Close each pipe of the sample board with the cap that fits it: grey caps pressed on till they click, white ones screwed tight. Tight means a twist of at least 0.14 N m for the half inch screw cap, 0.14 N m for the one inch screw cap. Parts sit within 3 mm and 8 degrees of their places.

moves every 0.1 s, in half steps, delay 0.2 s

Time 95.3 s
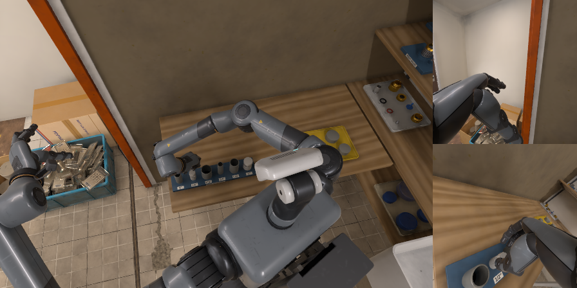C559 R466773383500600500566500575033t517522623i526571624m506572624r487540567e523688389 L385659346513568572580536452096t517513622i529394623m506393625r482393621e423691234

R501462498
R500484500
Rm500499500
hold
hold
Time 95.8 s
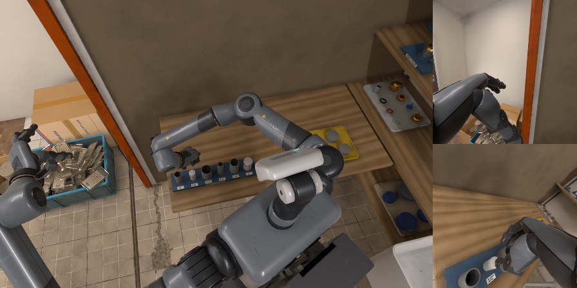C559 R466766383500600500567500575032t517522623i526571624m506571624r487540567e524683390 L385659346513568572580536452096t517513622i529394623m506393625r482393621e423691234

hold
hold
R501500498
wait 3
Ri500502501
Rt500492501i501510502m500492496
Rt500480502i502522502m500481480
Rt500471499i503526499m500475462
Rt500474497i502522497m500483463
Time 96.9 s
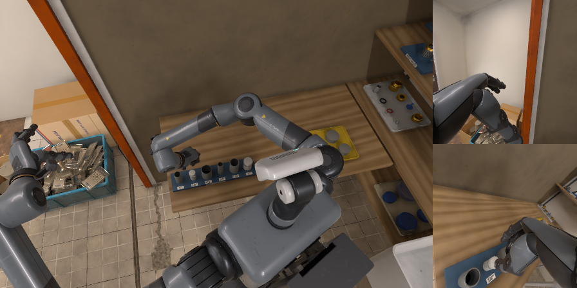C559 R466767383500600500567500575042t517513625i527583627m506560617r487540567e524683390 L385659346513568572580536452096t517513622i529394623m506393625r482393621e423691234

Ri501513497m500494478
Rm500498491
Rm500500495
Rm500500495
R515500500505504504500t500505501i499495501
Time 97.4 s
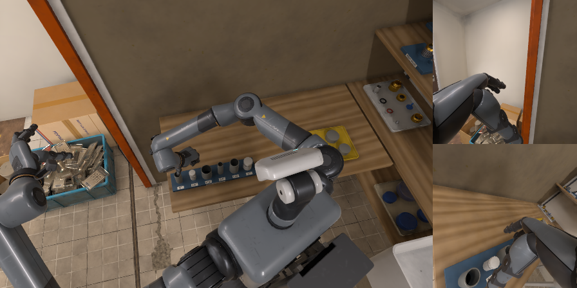C559 R466767383500600500567500575071t517487622i529605624m506543578r487540567e524683390 L385659346513568572580536452096t517513622i529394623m506393625r482393621e423691234

R540502502512510512500t500511502i499489501
R567502507522518520500t500511502i499489501
R590504509529524528500t500512500i499489500
R601506509533526530500t500511501i499491501m500500499r500500499
R608508508537528529500t500498500i500499500m500501500r500500501
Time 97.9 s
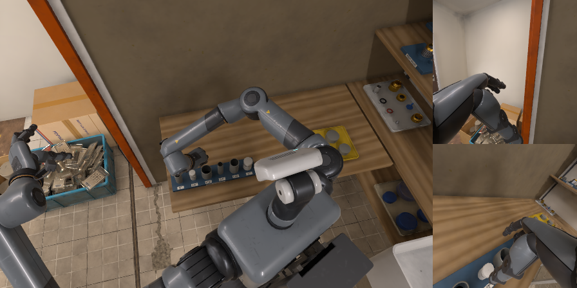C559 R478767384486598515575500566051t517500624i528592625m506543575r487540567e532680397 L385659346514568573580536452096t517513622i529394623m506393625r482393621e423691234

R604508506539530526500t500500499i500499500r500500501e523488512
R602508507538530523500t500512500i499490500m500500499r500500499e505482502
R601510509535530520500t502531497i498472497m500500497r500500497e492484494
R604510511532530516500t500498500i500503500m500500501r500500499e500498500
R604510511527530512500i501513500m500500502r500500501e500502500
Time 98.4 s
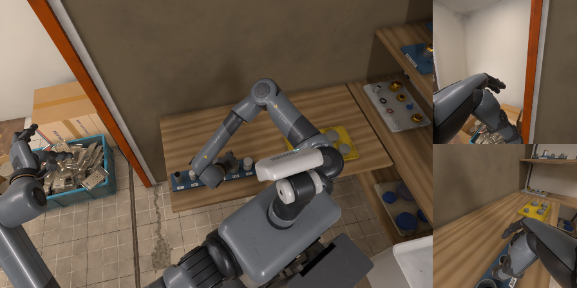C559 R506769388472581552589503545027t517517624i526575625m506544573r487540566e538676400 L385659346513568572580536452096t517513622i529394623m506393625r482393621e423691234

R604512513525530509500t499484500e498504499
R601512514522528505500
R599510513518528504500
R601510514514530504500
R601512514510530502500
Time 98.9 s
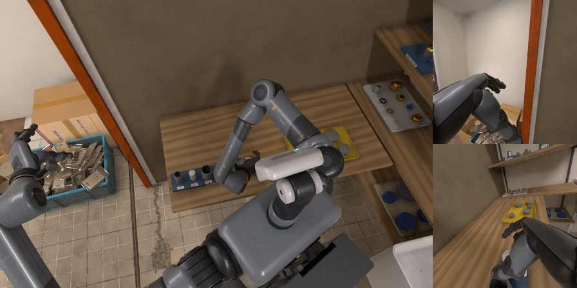C559 R534771393482565574598504521045t517505624i527588625m506544575r487540566e542679402 L385659346513568573580536452096t517513622i529394623m506393625r482393621e423691234

R601512514508528501500
R601512514505528502500
R599510513504528502500e574504519 L500500500
R598510515502528501500e582498518
R600510515497528501500
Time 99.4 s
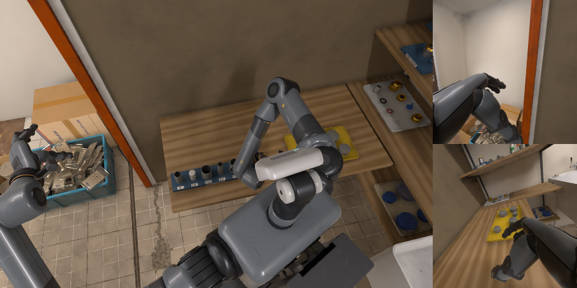C559 R562774397501559581600506495045t517505624i527588625m506544575r487540566e558681408 L385659346514568573580536452096t517513622i529394623m506393625r482393621e423691234

R600510515495528502500
R600510515495528502500e612482499
R600510515492528503500e644486484
R602510516489528504500e657482466
R602510516487528505500e652480446
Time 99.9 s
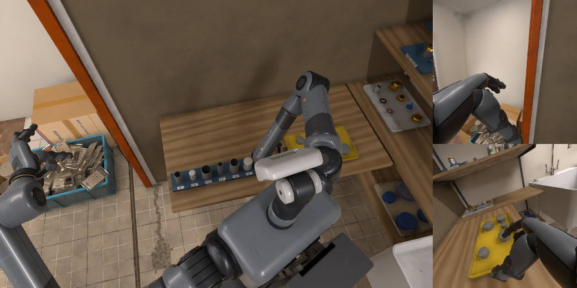C559 R590777401520563575595507468045t517505624i527588625m506544575r487540566e587678408 L385659346514567573580535452096t517513622i529394623m506393625r482393621e423691234

R604508517485528509500e645470428
R604506517482526512500e626466416
R601506518479526513500e600466415
R603506519478528515500
R603508519478528516500
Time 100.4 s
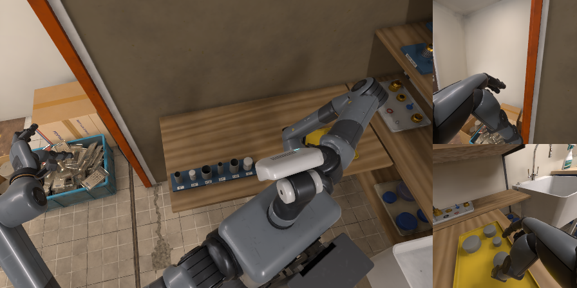C559 R618780405532576557582507444045t517505624i527588625m506544575r487540566e622670390 L385659346514568573580536452096t517513622i529394623m506393625r482393621e423691234

R601508518477526518500
R593508517479524517500
R579506515484520517500
R554504511490514513500
R524500506
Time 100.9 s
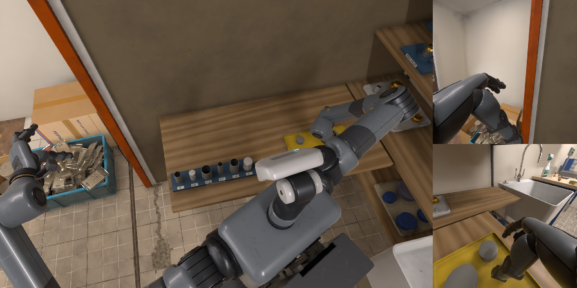C559 R644783410531589533565506424045t517505624i527588625m506544575r487540566e632664377 L385659346513568573580536452096t517513622i529394623m506393625r482393621e423691234

hold
R498500499
hold
R504508506
R514520517
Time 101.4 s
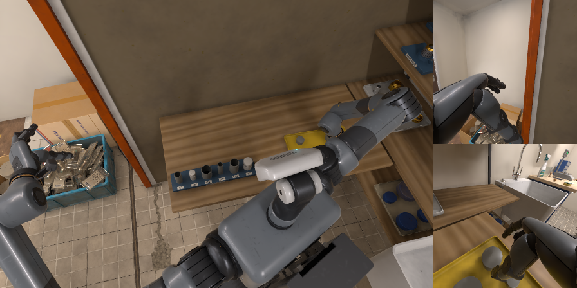C559 R646783410529591531563506423045t517505624i527588625m506544575r487540566e632664377 L385659346513568572580536452096t517513622i529394623m506393625r482393621e423691234

R517530521
R511538516
R506540507
R501536503
R500526500
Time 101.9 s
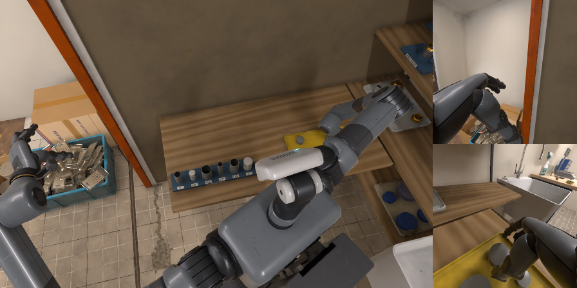C559 R649791414529591531563506423045t517505624i527588625m506544575r487540566e628669384 L385659346513568572580536452096t517513622i529394623m506393625r482393621e423691234

R500512500500500500500
hold
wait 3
R498498499
hold
hold
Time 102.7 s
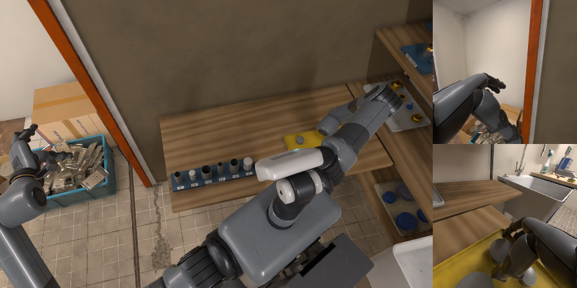C559 R649795414529591530563506423045t517505624i527588625m506544575r487540566e626672386 L385659346513568572580536452096t517513622i529394623m506393625r482393621e423691234

hold
R500502500t500506500i499495500
Rt500511500i499490500
R501502498t500512500i499489500
Rt500510500i499489500
Rt501503500i500494499m500500499
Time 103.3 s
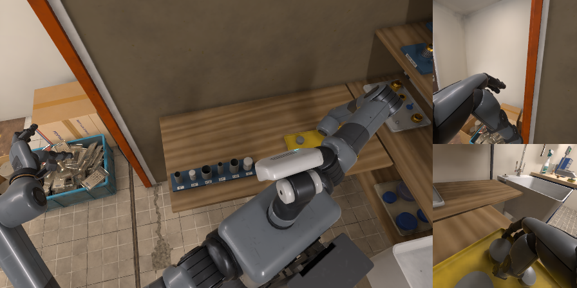C559 R649795414529591530563506423032t516513624i527580625m506544575r487540566e626672387 L385659346513568572580536452096t517513622i529394623m506393625r482393621e423691234

R500500500t502520497i498478495m500500497r500500498
R499496502t504537490i497464488r500500497
R500476500t504542487i496461485m500500497r500500497
R495454502501500498500t506544485i496457483m500500497r500500497
R474444510507494494500i496457482m500500497r500500497
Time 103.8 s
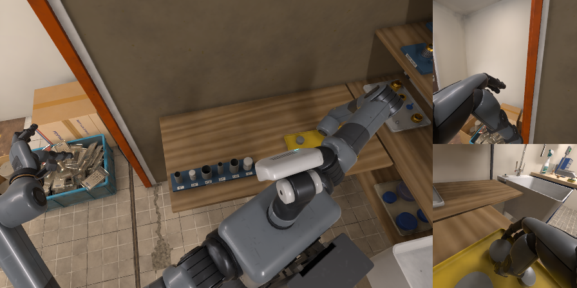C559 R649793414529591530563505423029t513515623i526578625m506544572r487540564e627670385 L385659346513568572580536452096t517513622i529394623m506393625r482393621e423691234

R445444522515488487500t510542486m500500497r500500497
R422458534521482483500t511539488i497459485m500500497r500500497
R408474541524478480500t511536490i497463487m500500497
R401484537524478480500t509532491i497466489m500500497r500501497
R399490530522478484500t508529493i498469491m500500497
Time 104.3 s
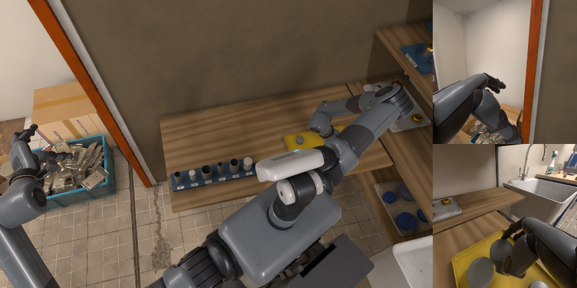C559 R634780421534582547573508433029t514516624i526578625m506544567r487540559e628667384 L385659346513568573580536452096t517513622i529394623m506393625r482393621e423691234

R399490521518476488500t507528494i498471492
R399490512515476491500m500501498r500501499
R398490504511476494500t505530493i497470492
R395490500509476495500t505532492i497469491
R398490495508476497500t505535491i497465489r500501500
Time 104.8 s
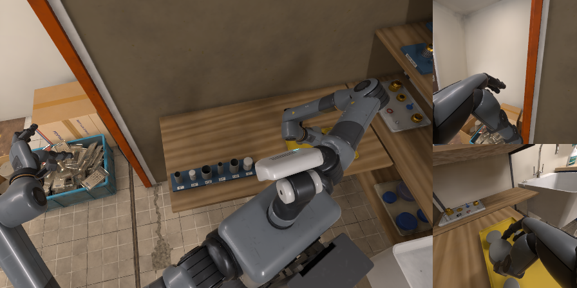C559 R606777426529569566587510452030t516515624i526578625m506545563r487542557e616673395 L385659346513568572580536452096t517513622i529394623m506393625r482393621e423691234

R399492491505476498500t506537489i497463487
R400492489503474499500t507538489i497462487
R399492486502474501500i497463487
R398490484500476500500t507537489
R399490482500476500500t507536490i497464488
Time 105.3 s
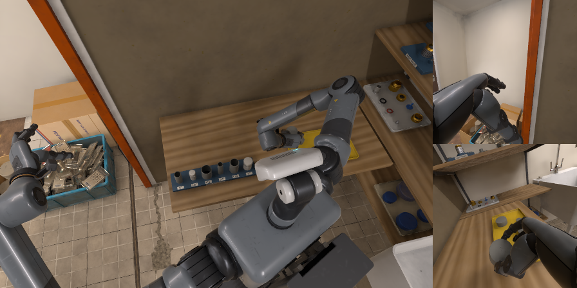C559 R575774423511566574597510476030t515515624i526577625m506545563r486543556e602679404 L385659346513568572580536452096t517513622i529394623m506393625r482393621e423691234

R400492480500474500500
R400492478498472499500
R402490475496472500500t507534491i497465489
R404488471493470501500i497466489
R405488467491468500500t506533491
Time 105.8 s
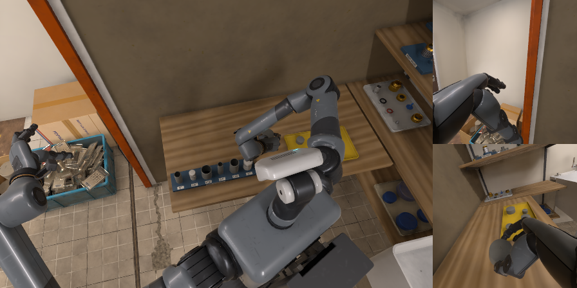C559 R550772418495567574600510498030t516515624i526577625m506545563r486543556e585684409 L385659346513568572580536452096t517513622i529394623m506393625r482393621e423691234

R408488462488466497500
R411486454486462496500t506534491e428482501
R415486450483460495500e424468499
R418486442480458491500
R423486436479456489500
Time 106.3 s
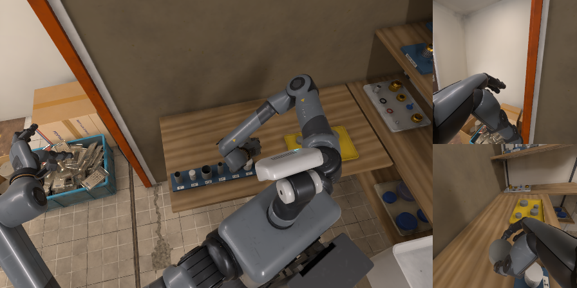C559 R522768404473577558594508533030t516515624i526577625m506545563r486543556e567681409 L385659346513568572580536452096t517513622i529394623m506393625r482393621e423691234

R427486431478454486500
R430486435478456486500
R438488442482462486500
R451490452488468488500
R473494473492482494500
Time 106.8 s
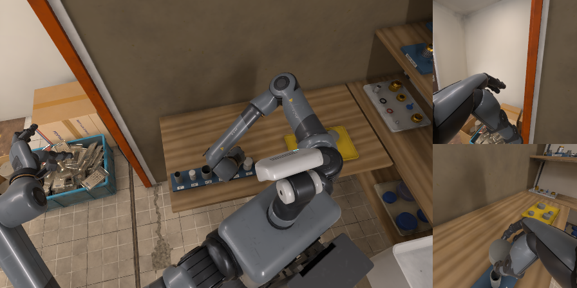C559 R505765388467589532577506563030t516515624i526577625m506545563r486543556e553678407 L385659346513568572580536452096t517513622i529394623m506393625r482393621e423691234

R492498492496494498500
hold
hold
hold
hold
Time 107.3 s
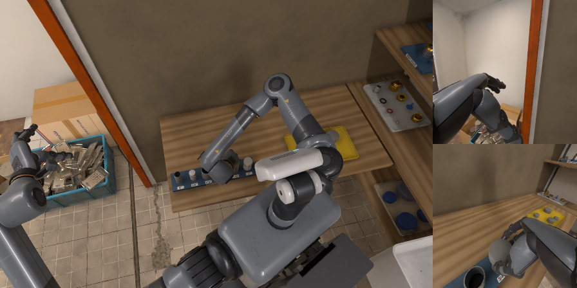C559 R502765384467591526572506569030t516515624i526577625m506545563r486543556e550677406 L385659346513568572580536452096t517513622i529394623m506393625r482393621e423691234

R477500497
R455502493
R439506491
R434512491
R449522493
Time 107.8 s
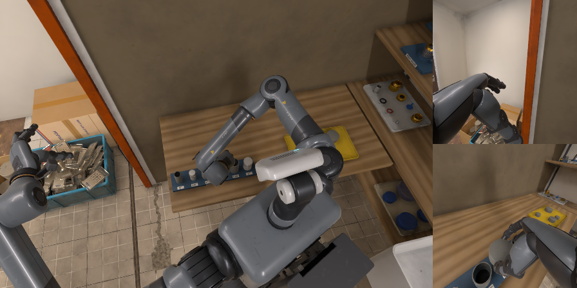C559 R494765383467591527572506569030t516515624i526577625m506545563r486543556e544679403 L385659346513568572580536452096t517513622i529394623m506393625r482393621e423691234

R469532495
R487536499
R497534501
R502528501
R502522501
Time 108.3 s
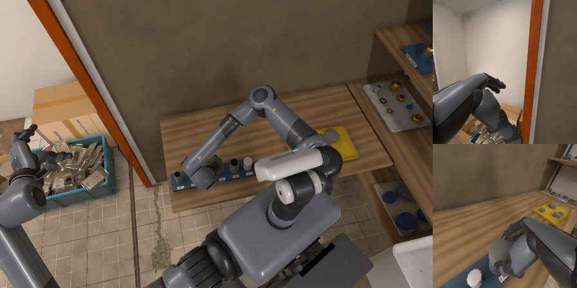C559 R486774381467591526572506569030t516515624i526577625m506545563r486543556e537686400 L385659346513568572580536452096t517513622i529394623m506393625r482393621e423691234

R500518500
R500516500
hold
hold
hold
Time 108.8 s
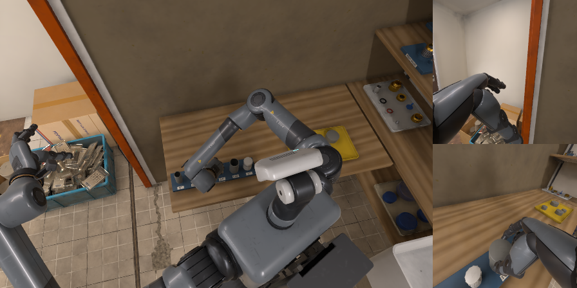C559 R486778382467591526572506569030t516515624i526577625m506545563r486543556e537688399 L385659346513568572580536452096t517513622i529394623m506393625r482393621e423691234

R500500500
R501502498
R501508498
R500516500
R500520500
R500520500
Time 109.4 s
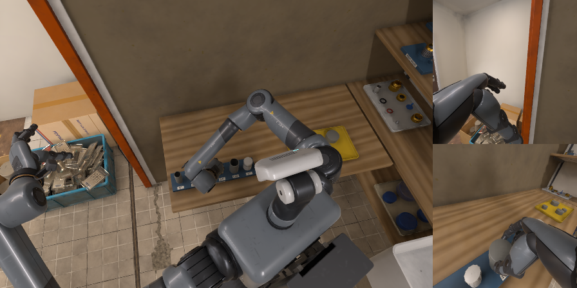C559 R486780381467591526572506569030t516515624i526577625m506545563r486543556e536689399 L385659346513568572580536452096t517513622i529394623m506393625r482393621e423691234

R498518499
R498520499
Rt505536490i497464488
R500518500t503538489i497462486
Rt503540488i496460485
